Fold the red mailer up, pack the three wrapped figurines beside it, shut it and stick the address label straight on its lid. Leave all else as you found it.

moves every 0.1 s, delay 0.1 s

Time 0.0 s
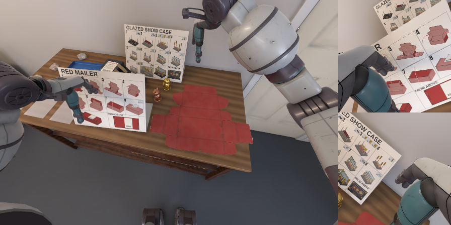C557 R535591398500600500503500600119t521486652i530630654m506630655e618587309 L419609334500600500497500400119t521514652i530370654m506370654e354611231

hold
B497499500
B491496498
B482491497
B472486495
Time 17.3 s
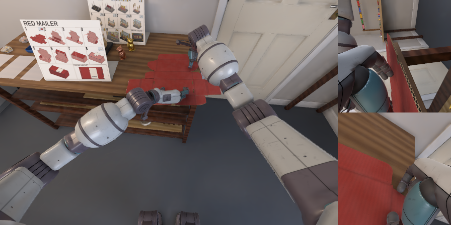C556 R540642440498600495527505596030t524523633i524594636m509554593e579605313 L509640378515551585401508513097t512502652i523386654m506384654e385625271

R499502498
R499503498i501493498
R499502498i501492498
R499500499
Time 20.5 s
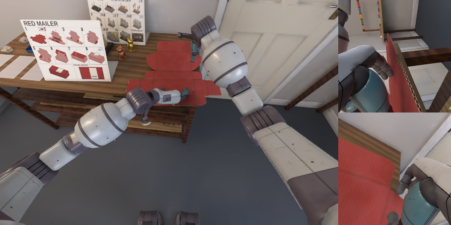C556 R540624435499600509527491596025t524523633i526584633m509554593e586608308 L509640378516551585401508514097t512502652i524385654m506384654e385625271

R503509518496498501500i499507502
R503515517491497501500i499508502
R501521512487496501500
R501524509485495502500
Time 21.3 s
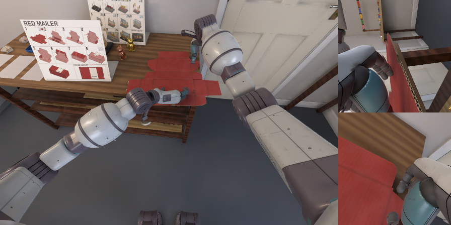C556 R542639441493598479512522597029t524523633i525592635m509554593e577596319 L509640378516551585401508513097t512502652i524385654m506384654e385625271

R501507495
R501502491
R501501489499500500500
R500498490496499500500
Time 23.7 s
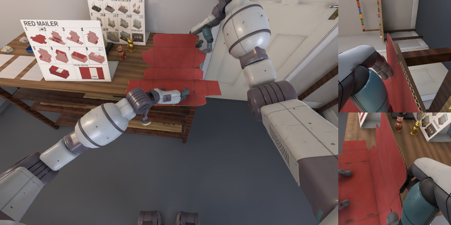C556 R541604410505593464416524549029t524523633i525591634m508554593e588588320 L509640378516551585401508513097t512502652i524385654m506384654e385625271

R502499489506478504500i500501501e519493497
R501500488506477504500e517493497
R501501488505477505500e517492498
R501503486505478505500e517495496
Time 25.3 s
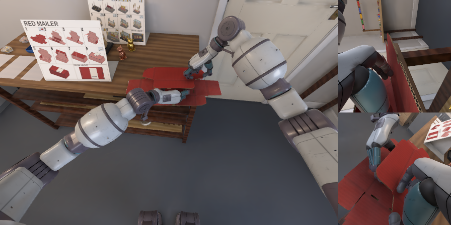C556 R541624387511599508401511493029t521524633i525592634m508554593e615601299 L509640378516551585401508513097t512502652i524385654m506384654e385625271

R501499505498500500500
R501495509495501500500
R501489518491501500500
R501483528487500500500
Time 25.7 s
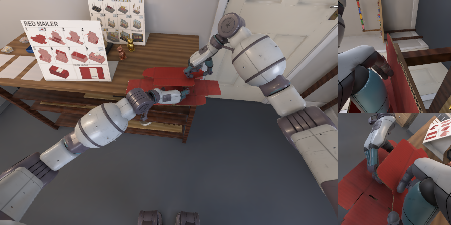C556 R541621391510599501401510493029t524524633i524593635m508554593e611597304 L509640378516551585401508513097t512502652i524385654m506384654e385625271

R503480536484500500500
R507482540483502500500
R513487539484504499500
R520493535486506498500
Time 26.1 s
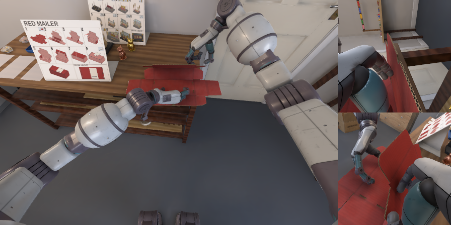C556 R544613405509597476400507493029t524524633i524593635m508554593e596582321 L509640378516551585401508513097t512502652i524385654m506384654e385625271

R528497529489508497500
R537500522492510496500i500499500
R544501515495512496500
R546502508499514495500
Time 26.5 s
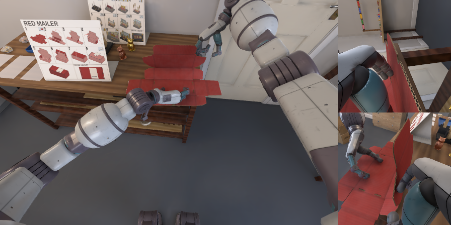C556 R559611413507592461401511507029t524524633i524593635m508554593e590568328 L509640378516551585401508513097t512502652i524385654m506384654e385625271

R543502503501513495500
R532502500502510496500
R519502500502506498500
R508503501
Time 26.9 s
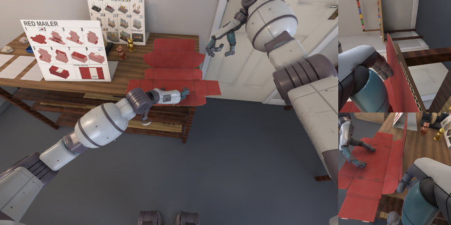C556 R572611413506592462404516522029t524524633i524592635m508554593e600571323 L509640378516551585401508514097t512502652i524385654m506384654e385625271

hold
hold
hold
hold
R500503503
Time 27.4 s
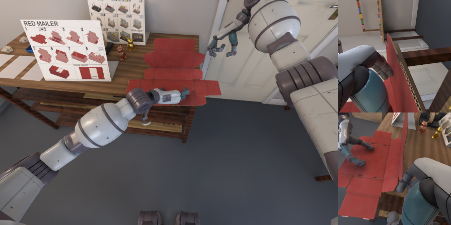C556 R573611413506592462404516522029t524524633i524592635m508554593e601571323 L509640378516551585401508513097t512502652i524385654m506384654e385625271

R501504503
R501504503
hold
hold
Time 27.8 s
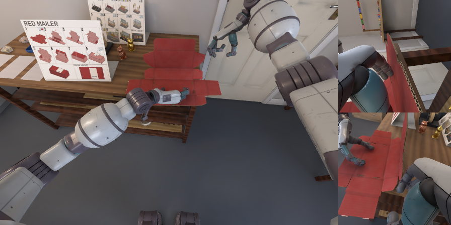C556 R573612414506592462404516522029t524524633i524592635m508554593e600570323 L509640378516551585401508513097t512502652i524385654m506384654e385625271

Ri503495502
Ri503495503
Ri504490497
Ri503490496
Ri503490496
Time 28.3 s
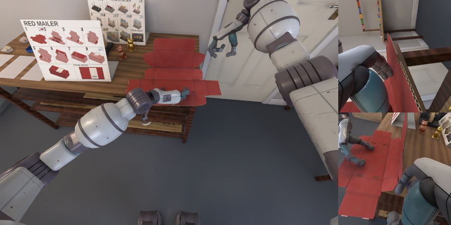C556 R573612414506592462404516522025t524524633i528584635m508554593e600570323 L509640378516551585401508513097t512502652i524385654m506384654e385625271

Ri502490495
Ri502491495
Ri501491494
Ri500492494
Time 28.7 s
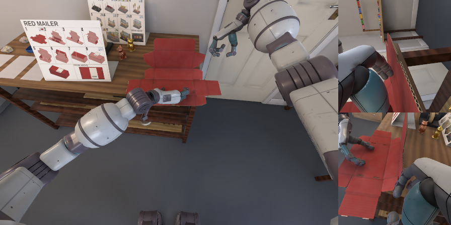C556 R573612414506592462404516522019t524524633i531572629m508554593e600570323 L509640378516551585401508513097t512502652i524385654m506384654e385625271

Ri500492494
Ri500492493
Ri499493493
R500502501500501500500i499493493 L501512502i504499501
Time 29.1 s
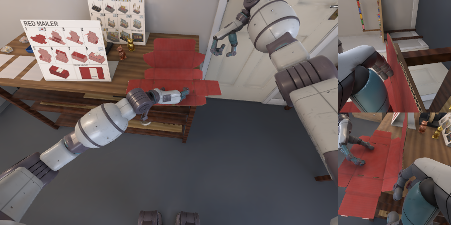C556 R573612414506592462404516522013t524524633i532562621m508554593e600570323 L509640378516551585401508513097t512502652i524385654m506384654e385625271

R499503498501504499500i497494493e514508491 L501510502t509499501
R498504493503508498500i498494493 L500506502t509500501i504498501m500499500
R496505486506514498500i500494492 L500501503496500502500i505497500m500498500
R494504481508519498500i499495492 L499495505494500502500t509501501i505497500
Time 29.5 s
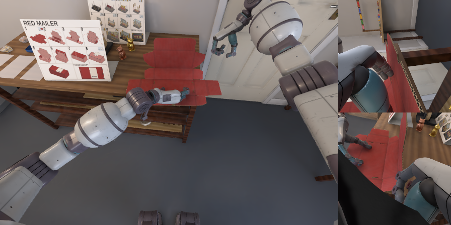C556 R572612411506594465406517531010t524524633i529554612m508554593e610578315 L509639377516552584401508514097t513501652i524385654m506383654e385624272

R492505475509522497500i500495492 L496492509490499502500t509501501i506497500
R490505471510525497500i500496492 L492491514484498503500t508501501i504498500
R489506469511526497500i501496492 L489492519478498503500t506501501i501500500
R489506469512526497500i500497492 L487493522473498503500t501501500
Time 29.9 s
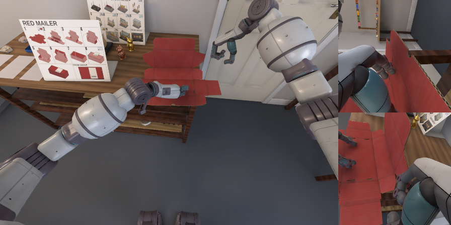C557 R568614400502597478424516563007t524524633i529548602m508554593e627591295 L506636381512567573401506511100t523502653i531382654m506382654e385616284

R486507469511526497500i500497492 L486494524471498504500t498500500
R483507468509525497500i500498492 L486495525471499504500
R477508467506524498500i500499495 L487496524472499504500t498500500
R471509465504522499500 L487498522473498504500
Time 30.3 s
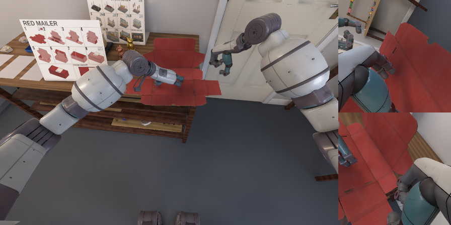C557 R561617387502600493454507588005t524524633i529544591m508554593e635599280 L500635390507592540400504506100t522502653i530382654m506382654e391604301

R466510464502520499500 L490501518479498503500
R464511464500520500500 L493505512486499502500
R462512464499519500500 L496507506492499502500
R461512466499518500500 L499507502
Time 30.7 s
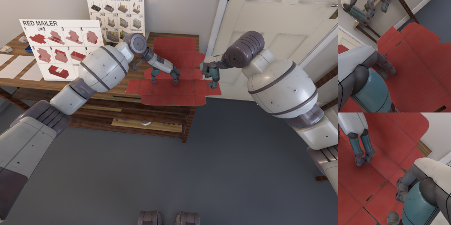C557 R546621371500600495484505599005t524524633i529544590m508554593e629609276 L496636395503599513400502504100t522503653i530382654m506382654e399600309

R460515472499514499500 L500505501
R457519480499509499500
R457523488499505499500e468518509 Lt500499500
R459526494e471515508
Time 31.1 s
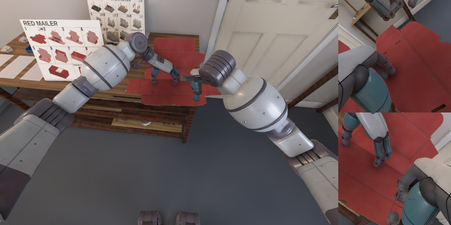C556 R528628361499600495502505600005t524524633i529544590m508554593e615619279 L496637396502599511400501503101t522503653i530382654m506382654e399600310

R468526497e477513503
R479524498e485511498
R490519499e494507496
R496514500 Lt499499500
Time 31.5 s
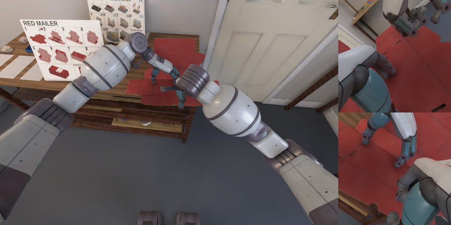C556 R516638359500600494503506600005t524524633i529544590m508554593e608623279 L496637396502599511400501503101t522503653i530382654m506382654e399600310

R499507501
R500503501 Li499500501
Lt499498500
hold
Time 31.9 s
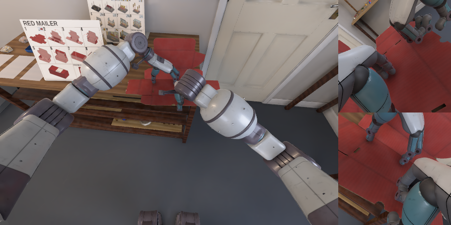C556 R516641359500600494503506600005t524524633i529544590m508554593e608624279 L496637396502599511400501503100t522503653i530382655m506382654e399600310

hold
hold
R500500500 Li500500499
R500499500 Lt499498500
R500499500
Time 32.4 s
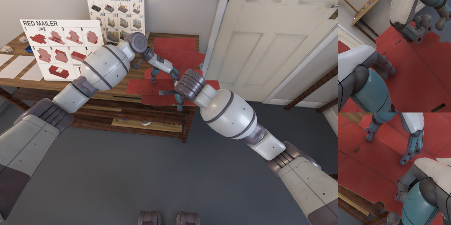C556 R516641359500600494503506600005t524524633i529544590m508554593e608624279 L496637396502599511400501503100t521503653i530382655m506382654e399600310

R500499500
Li500501500
hold
L500504500
L500506500
L500509500
L500512500
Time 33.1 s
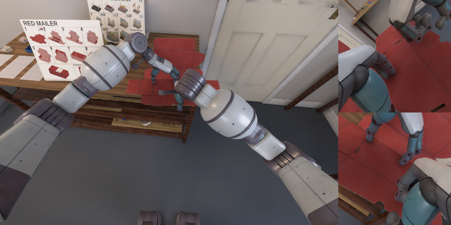C556 R516640359500600494503506600005t524524633i529544590m508554593e608624279 L496637396502599512400501503101t521503653i530381654m506382654e399600310

L500514500
L500516501t500497501i501502501
L499517501
Lt500496501
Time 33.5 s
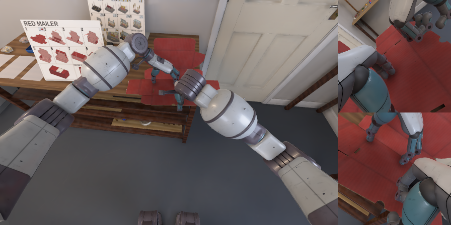C556 R516640359500600495503505600005t524524633i529544590m508554593e608624279 L496637396502599512400502503101t521503653i529382655m506382654e399600310

L499518501
hold
Lt501496501
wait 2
R500507503
R500512503
R501518504
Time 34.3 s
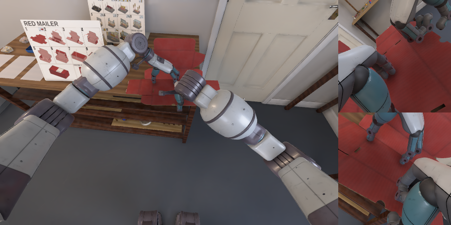C556 R516642359500600495503505600005t524524633i529544590m508554593e608625279 L496637396502599512400502503100t521503653i530382655m506382654e399600310

R501521507500499500500 Lt501496500
R501517511
R500509515
R500503515 Lt502495501i502502501
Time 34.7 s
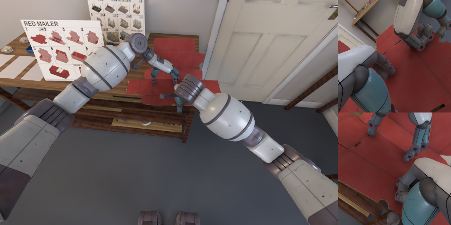C556 R516647363500600496502504600006t524522633i529544590m508553591e608626278 L496637397502599512400502503101t520503653i529381655m506382654e399600311

R501497515499500501500 Li502502501
R501489512500501502500t500501500e500494508
R502481508502503503500
R503476508505505505500
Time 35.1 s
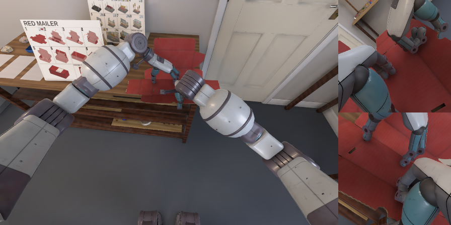C556 R516643366498600498504502600006t524522634i529544590m508554592e608624279 L496637397502599512400502503100t521502653i530381655m506382654e399600310

R503475510508507506500
R503477513510509507500
R503479516510509507500
R504482519511509507500 Li501502500
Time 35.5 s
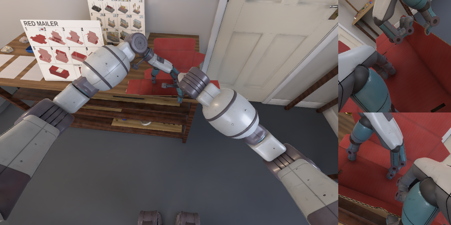C556 R517633371489599513517489598007t524522635i529544590m508554592e608626277 L496637397502599512400502503100t521503653i530382655m506382654e399600310

R504485522511510506500e497503497
R505491523511511506500e494505497
R505495524512511506500e492508495 Li502503500
R504501524512511505500e489511493
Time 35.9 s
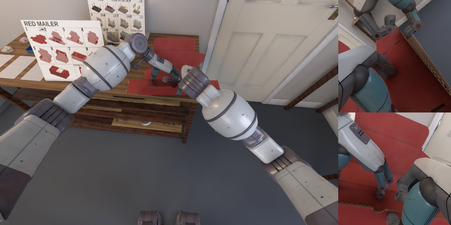C556 R519628381483593532533475591007t524522634i529544590m508554592e605628275 L496637397502599512400502503101t521503653i530381654m506382654e399600310

R503504524511511504500e487510494 Lt502495501
R502508520508508503500
R501509515505505502500 Lt502494501
R501506509 Li501503501
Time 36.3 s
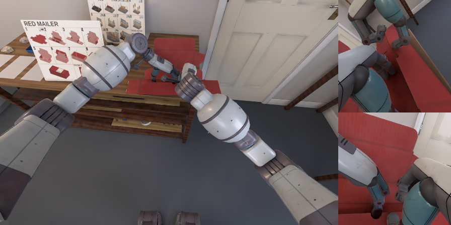C556 R520629389483588545545466582006t524522634i529544590m508554592e601632274 L496637397502599512400501502101t521503653i530381654m506382654e399600310

R500504505
Li501504501
Li501504501
L500502502500500500500
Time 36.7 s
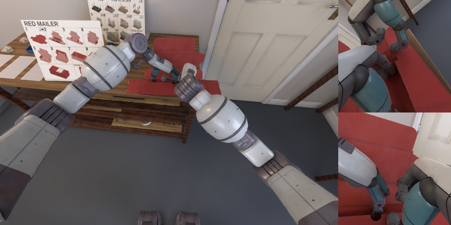C556 R520629390483587546546465582006t524523633i529544590m508554592e600632273 L496637397502599512400501502101t521503653i530381654m506382654e399600310

hold
L501503502t502495501i501503501
Lt500499500i500499500
Li499498500
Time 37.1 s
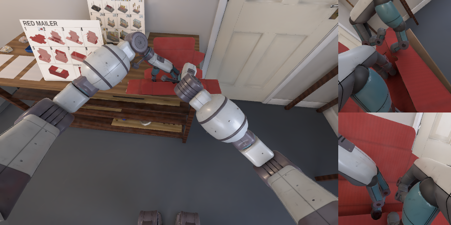C556 R520629390483587546546465582005t524524633i529544590m508554592e600632273 L496637397501599512400501502096t523499654i531384655m506382654e399600310

L500500501500500500500t499500500
Lt499501500i499497499
Lt499502500
Lt499502500i500499500
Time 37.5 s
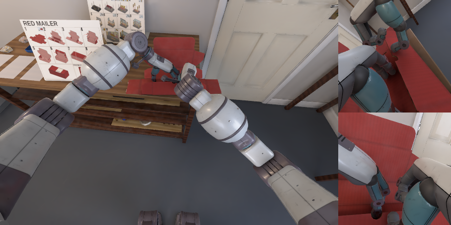C557 R520629390483587546546466582005t524524633i529544590m508554592e600632273 L496637397501599512400501502099t522501654i530381654m506382654e399600310

hold
L500501500t500501500
Lt500502500m500499500
R500500498499499499500 Li500499500m500498500
R499498494498498499500
R499493488496496498500
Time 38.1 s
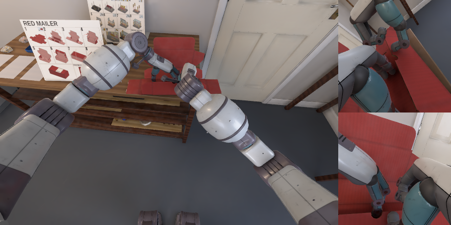C557 R520629388484588544544466583005t524524633i529544590m508554592e601631273 L496637397501599512400501502103t521504654i530380655m506381654e399600310

R498488481495495498500
R501483477495495498500
R505481474495495498500e514491502
R515481475493493496500e525485502
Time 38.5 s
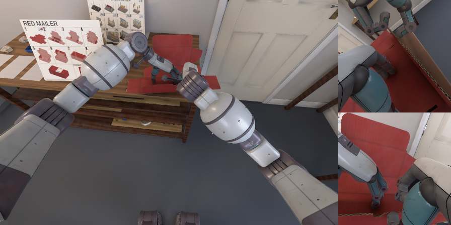C557 R520622378483591537537471588005t524524633i529544590m508554592e606629273 L496637397502599512400501502103t521504654i530380655m506380654e399600310

R527484477490489493500e535478501
R539486479487485491500e545470499
R546488480485483490500e551464497
R548489484485481490500e550460495 L500506499
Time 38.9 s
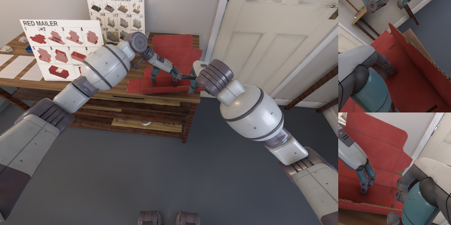C557 R535616368490598518515483597005t524524633i529544590m508554592e623617272 L496637397502599512400501502103t521504654i530380655m506380654e399600310

R548490489486480490500e545460495 L500513497500501500500
R545492502488479492500e538463496 L500512495501501500500
R540496519491477494500e528467499 L499507494501501500500
R537498534494476497500 L499501489506500499500i503500500
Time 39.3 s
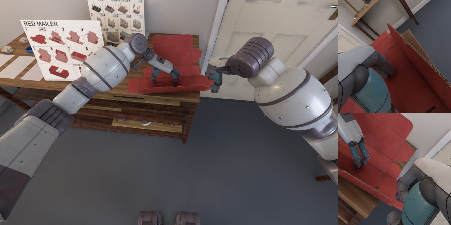C556 R555613368500600500482500598005t524524633i529544590m508554592e640602271 L496637396502599514400502503104t518504653i528379654m506380654e398601309

R535499543496475499500 L500495479513500499500t505499500
R533498544498476500500 L500492472516500498500i502501500
R531497542499477500500 L500495472517500498500t501500500
R525499535499481500500 L501500480513500498500i499500500
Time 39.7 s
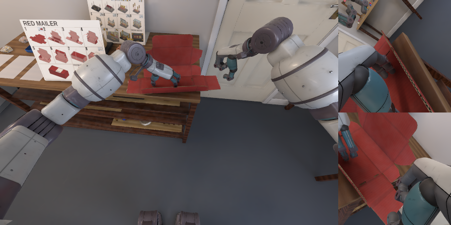C556 R569613386502600496448504586005t524524633i529544590m508554592e642593277 L496635386504594535400503503103t522503653i531381655m506380654e387605298

R517501526499487500500 L501504490506500499500i499500500
R510501515500493499500 L500504498t499500500
R504501505500497499500 L500502500
hold
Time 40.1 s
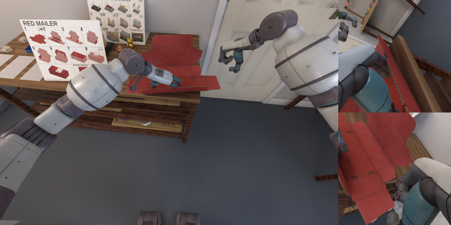C557 R574613392503600495437506578005t524524633i529544590m508554592e640591281 L497636383504592540400503503103t522504653i530380655m506380654e385606294

hold
hold
hold
hold
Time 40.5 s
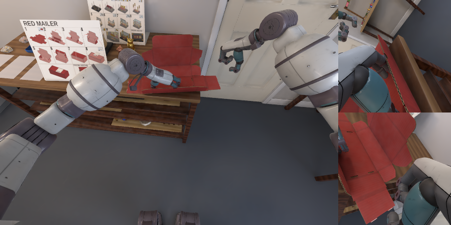C557 R574613392503600495437506578005t524524633i529544590m508554592e640591281 L497636384504592540400503503103t521504653i530380655m506380654e385606294

L500501501
hold
hold
hold
L500502500
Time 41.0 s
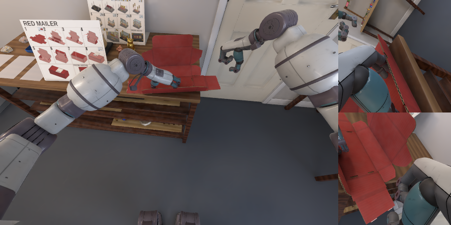C557 R574613392503600495438506578005t524524633i529544590m508554592e640591281 L497636384504592540400503503103t521504653i530380655m506380654e385606294

L500505500
L500507500
L500507500
L500510500
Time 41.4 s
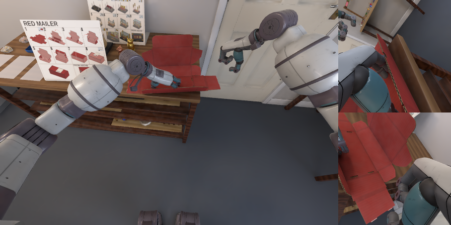C556 R574613393503600495438506578005t524524633i529544590m508554592e640591281 L497637384504592540400503503103t520504653i529380655m506380654e385607295

L500512501
R500501502 L499514501500501500500t503499500
L499515501
L499516502i502499500
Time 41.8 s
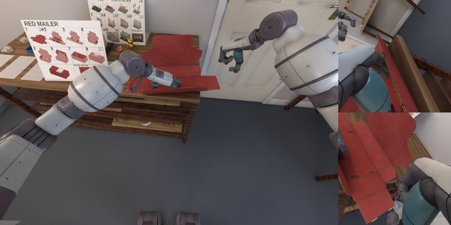C556 R574613393503600496438505578005t524524633i529544590m508554592e640591282 L497637384505591541400504504104t519505653i528381654m506380654e385607295

L499517502499500500500t505498501i503499500
Li504499500
Lt506498501
Lt507498501
Li505500501
Lt508498501
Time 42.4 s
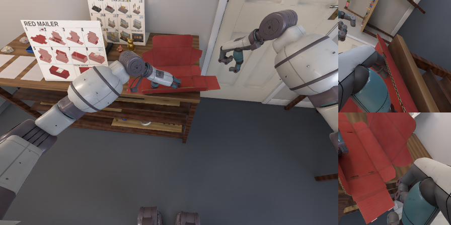C556 R574613393503600496438505578005t524524633i529544590m508554592e640591282 L497637384504591541400504503103t519504653i528380654m506380654e385608294

R500502502
R500502500 L499517500t508498501 B501498501
R500502498500501500500 L499517499t509498501i505500500 B503496503
R500502497 L499517497499502500500i505500500 B505494504
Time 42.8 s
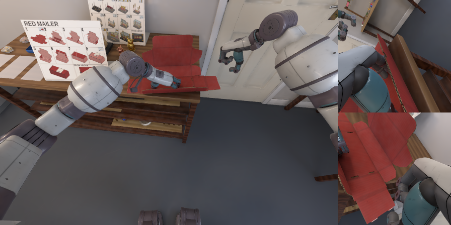C556 R574613392503600496438505578005t524524633i529544590m508554592e640592281 L497637384505591541400504503103t519504653i529380655m506380654e385608294

R500502496 L499517496 B505493505
R499502494499501500500 L498518495498502500500t509498501 B506492506
R498502491500502500500 L497518494498502500500 B507490507
R499502491 L497518494498503500500 B508489507
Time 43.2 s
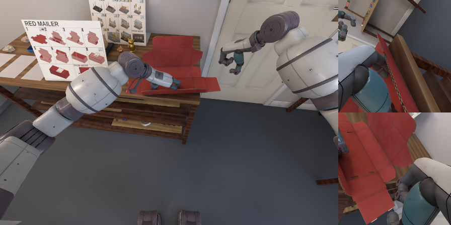C556 R574613388503600496439505579005t524524633i529544590m508554592e642592278 L496637382505591541400504505103t520503653i530380655m506380654e384607293

R499502490499501501500 L497518493t510499500 B509488508
R499502490499502501500 L497518493498503500500 B509488509
R498503490 L497518493 B509487509
R498502490500502500500 L497518492499502500500 B509487509
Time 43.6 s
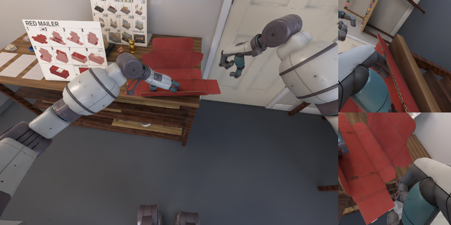C556 R573613383502600496441505581005t524524633i529544590m508554592e644592274 L495637378506591541400503508103t521504653i530380655m506380654e382607291

R498501490 L497518492499502500500t510498501 B509488509
R498502490499501500500 L497518493498502500500 B509489508
R498502491499502500500 L496518494498502500500 B508489507
R498501493 L496518494 B507490507
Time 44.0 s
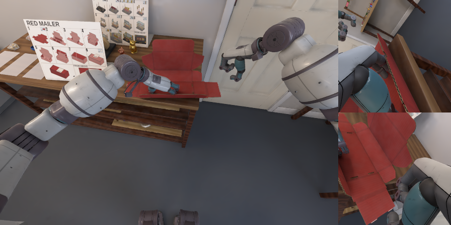C556 R572613377502600496443505582005t524524633i529544590m508554592e647592270 L494637375507591541401503510103t521504653i530380655m506380654e379607290

R498502494 L497518495499502500500t510499501i503501501 B506491506
R498502495500501500500 L498518496 B505493505
R498502496 L498518497498501500500i503502500 B504495504
R499501498 L498518498i503501500 B503496503
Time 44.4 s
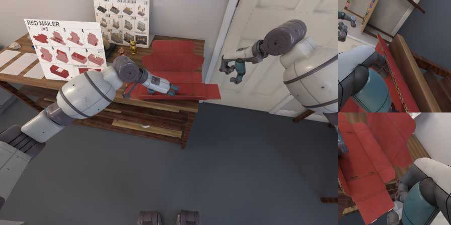C556 R571613374502600496445505583005t524524633i529544590m508554592e648592268 L494637373508591541401503512103t521503654i530380655m506380654e378607288

Lt505499500i501500500
Lt502495501i500502501m500502500
L498518501t501496501
Lm500501500
